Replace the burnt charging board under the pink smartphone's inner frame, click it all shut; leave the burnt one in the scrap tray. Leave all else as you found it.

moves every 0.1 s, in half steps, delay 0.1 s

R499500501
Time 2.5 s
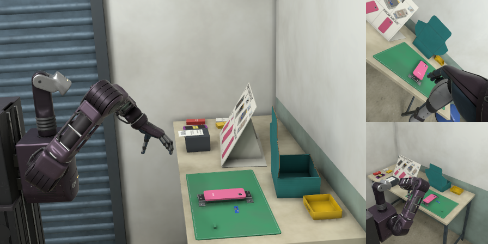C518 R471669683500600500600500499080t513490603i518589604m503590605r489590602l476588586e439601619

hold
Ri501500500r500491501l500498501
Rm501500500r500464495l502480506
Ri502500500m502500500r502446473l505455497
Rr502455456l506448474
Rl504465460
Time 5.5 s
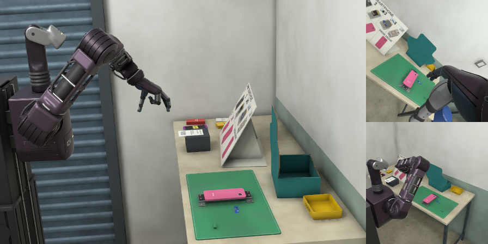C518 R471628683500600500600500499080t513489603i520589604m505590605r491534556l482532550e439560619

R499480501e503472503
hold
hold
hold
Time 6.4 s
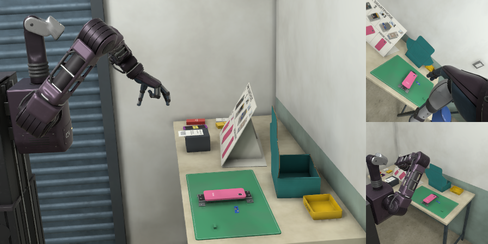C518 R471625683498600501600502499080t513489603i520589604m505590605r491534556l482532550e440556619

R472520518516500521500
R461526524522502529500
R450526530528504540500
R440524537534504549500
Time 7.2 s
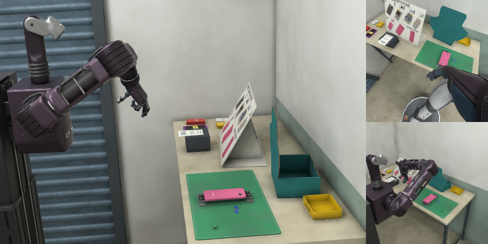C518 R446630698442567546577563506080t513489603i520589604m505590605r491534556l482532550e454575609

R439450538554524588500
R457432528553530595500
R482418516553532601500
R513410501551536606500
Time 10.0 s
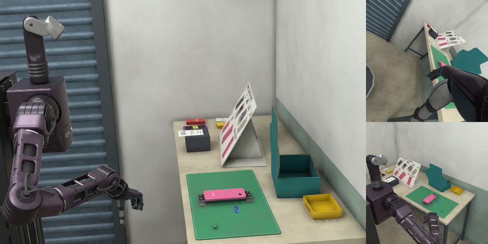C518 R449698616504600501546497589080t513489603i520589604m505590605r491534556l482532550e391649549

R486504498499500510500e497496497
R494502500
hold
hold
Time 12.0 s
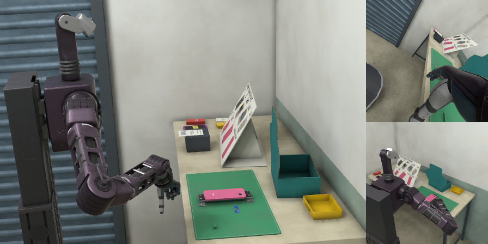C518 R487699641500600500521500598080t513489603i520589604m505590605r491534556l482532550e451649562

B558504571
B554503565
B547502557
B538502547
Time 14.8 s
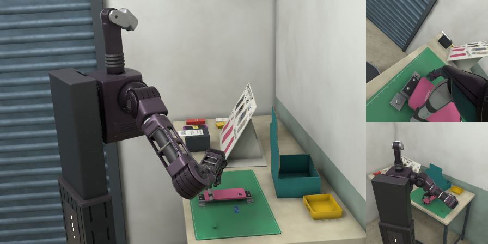C518 R517714682500600500495500600080t513489603i520589604m505590606r491534556l482532550e500661596

R499508501
hold
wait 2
R499500501t500511501i500492501m500488500
hold
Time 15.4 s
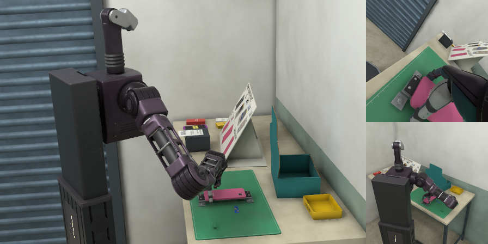C518 R517715682500600500495500600080t513490603i520589604m505590605r491534556l482532550e500661597

Rt500507501m500494501
Ri500499500m500499500
Rt500513501i500494501m500493500r500500499l500501499
Rt501527500i499488502m500486499r500500497l501500498
Rt502536498i499482502m500481499
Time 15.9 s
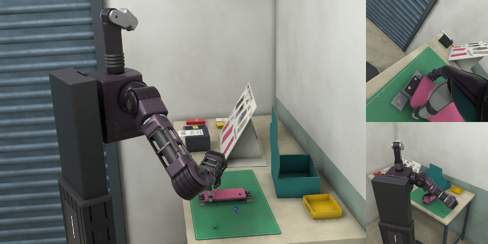C518 R517715682500600500495500600070t513499605i520582605m505582605r491534555l482533549e500661597

Rl501500498
Rt502534497i499481501m500481499r500500498l501500498
Rt502535496m500481498r500500498
Rr500500498l500500498
hold
Rr500500498l500500498
R499498501
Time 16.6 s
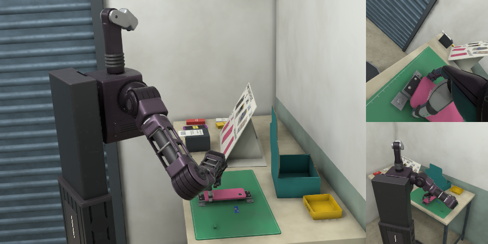C518 R517715682500600500495500600069t513500605i520581606m506581605r492534550l482533545e500661597

R499496501
R499494501r500501498l500501499
R499492501
R499492501
R499492501
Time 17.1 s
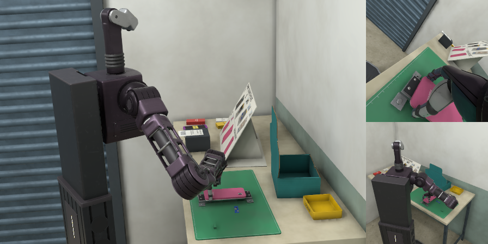C518 R517714682500600500495500600069t513500605i520581606m506581605r492535548l482534544e500661596

R500492500
R501490501m499481498r500501499l500501499
R503486503
R503482503
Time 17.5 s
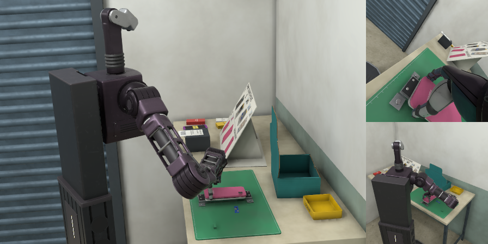C518 R517712681500600500495500600069t513500605i520581606m505581605r492535548l482534543e501660596

R501488501
hold
hold
R486500514t502534497i499483501r499501499
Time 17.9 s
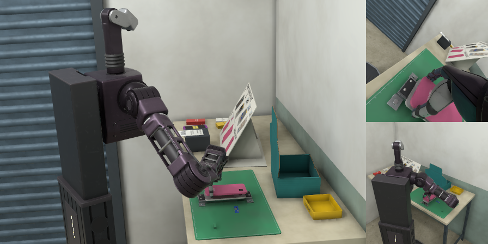C518 R518710681500600500495500600069t513500605i520581606m505581605r492535547l482535543e501659596

R472500529t501531498i499484501m500483499
R456500546499500499500t501530498i499485501
R445498558t501529499m500484499
R436498564500500497500t501528499i500486501
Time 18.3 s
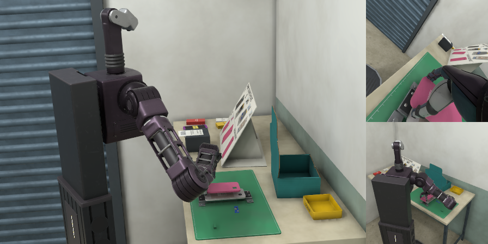C518 R509710690500600500495500600069t513499605i520581606m505581605r491536547l482535543e499667603

R434500567t501527499m500485499
R434500567i500487501e462560566
R438504565
R453522549
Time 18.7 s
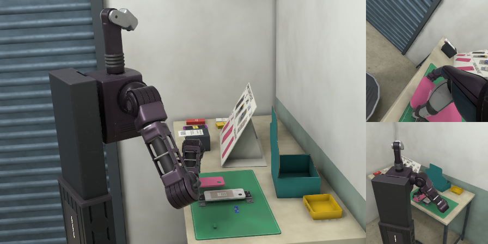C518 R495711704501600500495500600069t513499605i520581606m506581605r491536547l482535543e491680616

R472540529
R486542512
R496532502
R499518501
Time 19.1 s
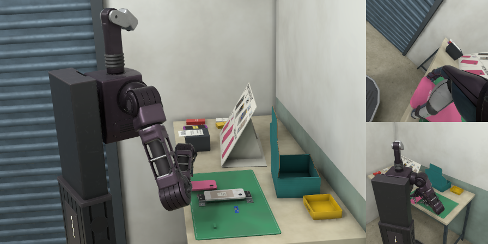C518 R492718707501600500495500600069t513499605i520581606m506581605r491536547l482535543e487683619

hold
hold
Rt501520500i499491501m499490500
Rt500507500i500497500m500497500
R500504500t500499500i500501500m500501500
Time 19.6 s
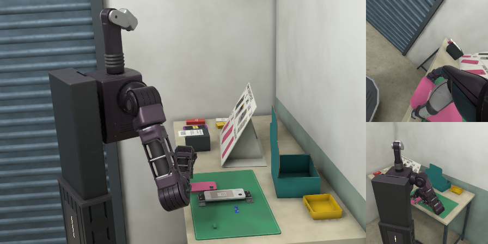C518 R492719707501600500495500600069t513498605i520581606m505580605r491536547l482535543e487683619

Rt500497500i500503500m500503500
Rt500496500m500506500
Rt500496500i500505500m500507501r500499504l500500502
Rm500508501r500499503l500499503
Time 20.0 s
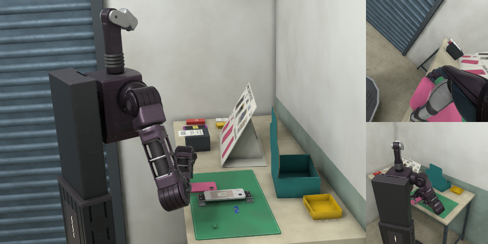C518 R492719707501600501494500600076t513494604i520584606m505582605r491536547l482535543e487682619

Rm500507501r500498506l501498505
Rm500506500r500500503l500499503
Rr500501503l500500503
Rm500504499r500500502l500500501
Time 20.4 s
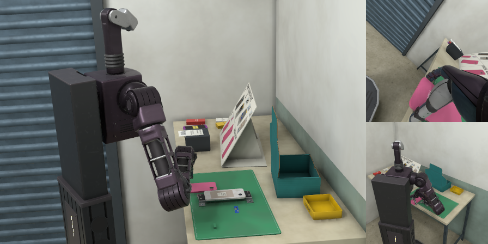C518 R492719707501600501495499600080t513491604i520587605m505588606r491535552l482533547e487682619

Rr500500502l501500501
Rm500502500l501500501
Rm499500500r500500501
Rm500499500l500500501
R500500503t500498499i500502499m500501500r500499501
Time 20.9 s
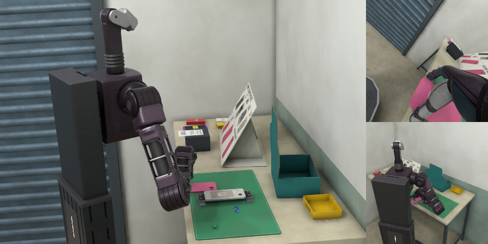C518 R492719707501600500494500600080t513491604i520587605m505590605r491535555l482533549e487682619

R501486501
R503470500
R510460493t500499500m500499501
R518464481m500499500
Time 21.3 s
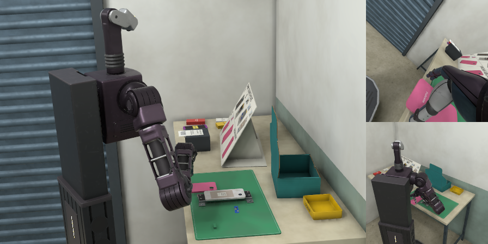C518 R493714707501600500494500600080t513490603i520589604m505591605r491534555l482533550e489682619

R536478462
R554492446m500499500
R564498436
R564500436
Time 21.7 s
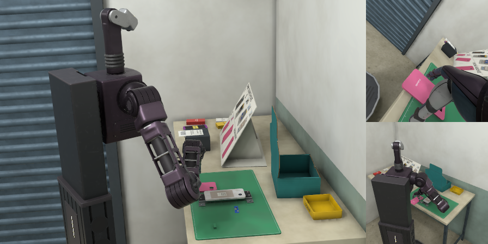C518 R503711696501600500495500600080t513490603i520589604m505590605r491534555l482533550e496673608

R559502441500500503500
R557500443
R546500455
R530502468e505472477
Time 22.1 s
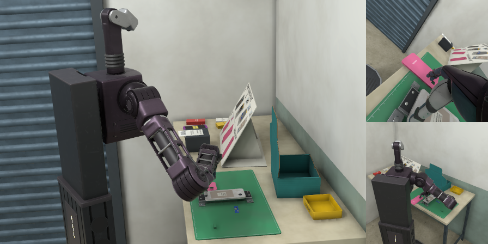C518 R515711684500600500495500600080t513490603i520589604m505590605r491534555l482533550e501661597

R514510486
R504518496
R499522501
R499520501
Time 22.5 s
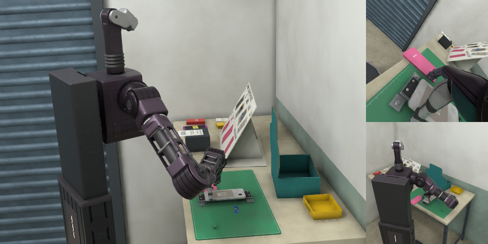C518 R517714682500600500495500600080t513490603i520589604m505590605r491534555l482533550e500661597

R499512501
hold
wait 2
Rt500511501i500491501m500488500
hold
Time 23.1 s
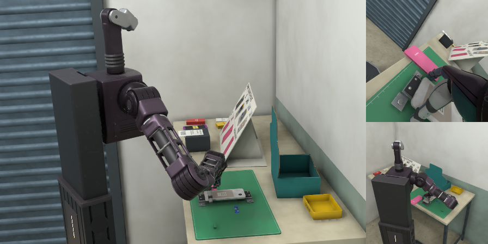C518 R517715682500600500495500600080t513491604i520587604m505588605r491534555l482533550e500662597

Rt500507501i500492501m500489500
Rt500504500i500495500m500500499
Rt500516501i499491501m500492500r500500499
Rt502534498i499484501m500484499r500500497l501500498
Rt503543493i498479500m500479497
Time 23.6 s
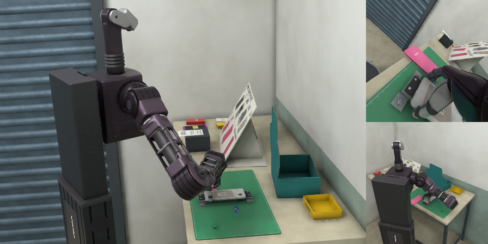C518 R517715682500600500495500600066t513500605i520579605m505579605r491534554l482533549e500661597

Rt502538495i499481500m500481498
Rt502536495r500500498l501500498
Rt502534496m499482498r500500498
Rt501532496i499482500m499483498r500500498l500500498
Rt501531497i499483500r500500498l500500498
Rm500484498r500500498
Rt501530497i499484500r500501498l500500498
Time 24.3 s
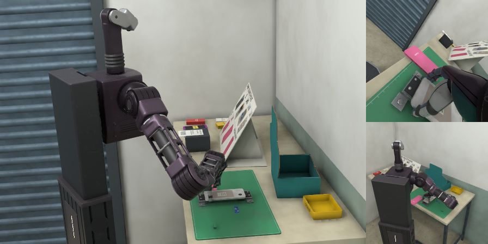C518 R517715682500600500495500600066t513501605i520579605m505579605r492534549l482533544e500661597

Rt501529498m500485499r500501498l500501498
Rt501528498i499485501
Rm499486499r500501498
Rt501527498i499486500l500501499
Rt501528498r500501499
Rt502529497i499484500m500485498
R499498501t501529498i499485501m500485499r500501500
R499496501t501527499i499486501m500486499
R500494503t501525499m500487499
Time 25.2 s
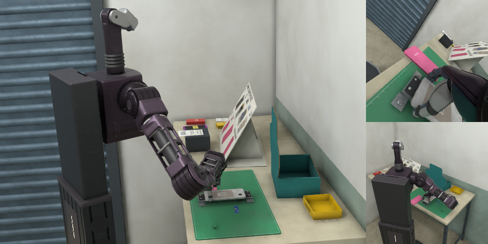C518 R517715682500600500495500600066t512501605i520579605m505579605r492536547l482535542e500661597

R500492503
R499492501t501529498i499485500m500485499
R500492500
R501492501
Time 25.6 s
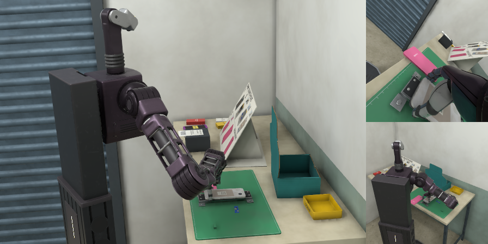C518 R517713682500600500495500600066t512500605i520579605m505579605r492536547l482535542e500661596

R503488503
R503482503
R501484501t502528498i499486500
hold
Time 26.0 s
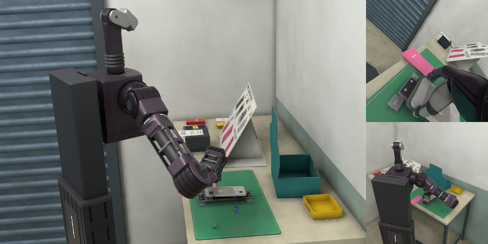C518 R517710682500600500495500600066t512500605i520579605m505579605r492536547l482535542e501660596

hold
Rt501526499i499487501m499487499
hold
R503498511
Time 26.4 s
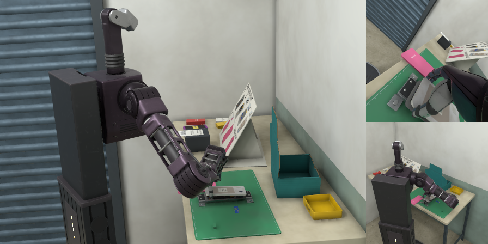C518 R517710682500600500495500600066t513500605i520579605m505579605r492536547l482535542e501660596

R508496527
R515496548500500497500
R523498569
R528498584
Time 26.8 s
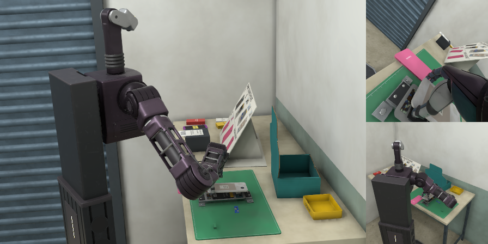C518 R520710691501600500495500600066t513500605i520579605m505579605r492536547l482535542e504666605

R530498590500500497500
R526508580
R517528558500500497500
R509538534
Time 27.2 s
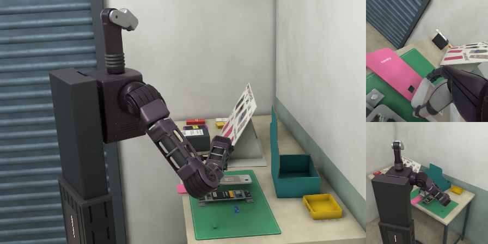C518 R526712707502600500494500600066t513500605i520579605m505579605r492536547l482535542e508673621

R503534514
R499524504
hold
hold
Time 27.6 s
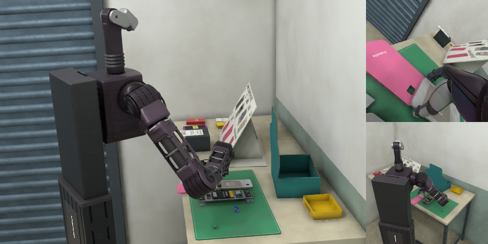C518 R526718709502600500494500600066t513500605i520579605m505579605r492536547l482535542e507675624

hold
Rt500520500i500490501m501490500
Rt500507500i500497500m500497500
Rt500499500i500501500m500501500
Rt500497500i500503500m499503500
Rt500495500i500504500m500505500
Rt500495500i500505500m500506500r500498502l500499503
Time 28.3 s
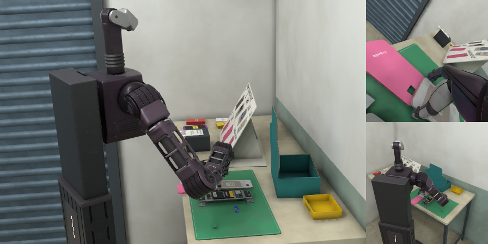C518 R526718709502600500494500600071t512497604i520581605m505581605r492536547l482535542e507675623

Rm501506500r500498503
Rm501505500r500498504l501498505
R499498501t500497499i500504499m501508499l500499502
R499484501t500497499m501508499r500500505
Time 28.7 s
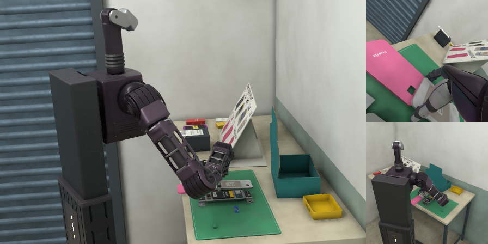C518 R526718709502600500494500600080t512493604i520586605m505587605r492534551l482533546e507675623

R500468500m500503499r500500504l500500501
R500460500m500499500
R499462501m499497501
R499478501r500500501l501500501
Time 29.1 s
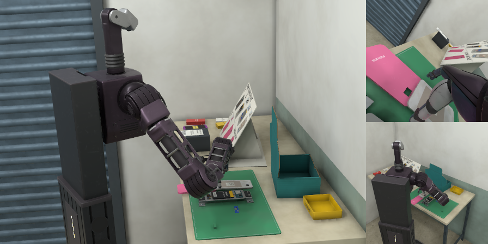C518 R526711709503600500494500600080t512490603i520590604m506591605r492534555l482533548e509673623

R499492501l500500501
Rl500500501
Rl500500502
hold
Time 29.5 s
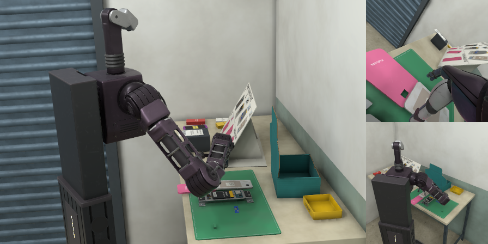C518 R526709709502600500494500600080t512490603i520590604m505590606r492534556l482533550e509673623

Ri499500500m500494500
Ri497500500m499474496
Ri494499500m499454479
Ri494499500m500455465
Rm502472462
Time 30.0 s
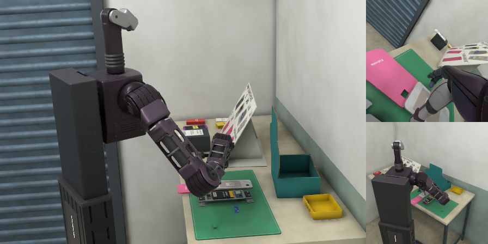C518 R526709709502600500494500600065t512490603i515589604m504546588r492534556l482533550e509673623

Ri498500500
hold
Rm500500496
Rt500506501i500495501
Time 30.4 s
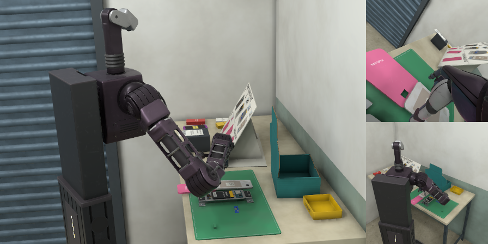C518 R526709709502600500494500600060t512490603i513589604m505537563r492534556l482533550e509673623

R496500493t501511498i500489497m500500499
R493500485t500515493i500489496
R490500479t500513488i500486487
R491500478t499510488i500489489
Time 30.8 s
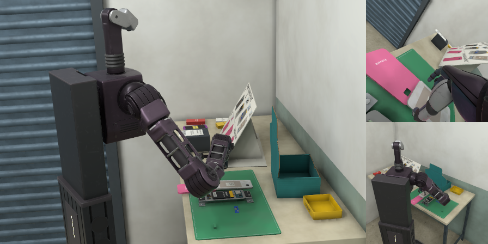C518 R525709706502600500494500600038t513505598i513575600m505537562r492534556l482533550e508672620

R491500480t501511493i501490492
R491500480t501511496i501491497
R490500479499500501500t501510499i501488500
R490500479t501510499i501488500
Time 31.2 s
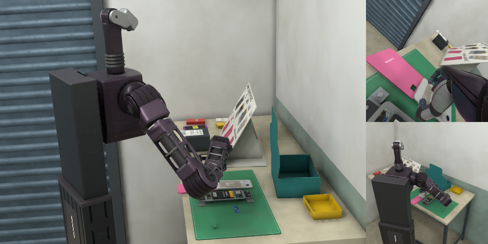C518 R524710701502600500494500600019t514517591i514561592m505537562r492534556l482533550e507671615

R491500480i501495500
R491500480501500501500i501495500
R491502478t500504500
R491500478t499495500i500496499
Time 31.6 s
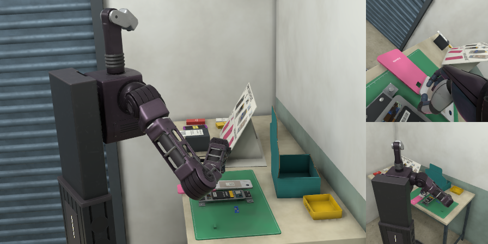C518 R522710696501600500495500600008t514525590i515553592m505537562r492534556l482533550e506668610

R490500479t500501499i501493497m500500498r500500498l500500498
R491500480499500501500t501500500i500499499m500500501r499500500l501500500
R491500480t501506498i501496498m500500499r500500499l500500499e488492480
R491500480t500502501i499503502m500500501r500500501l500500501
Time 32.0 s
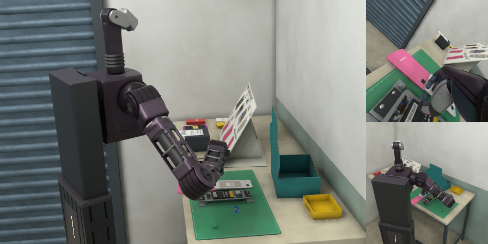C518 R520710692501600500495500600005t515525590i515550590m505536562r491534555l482533549e504666605

R490502479t500502499i500499500
R490502479t500500501i499503501
R490500479
R491500480
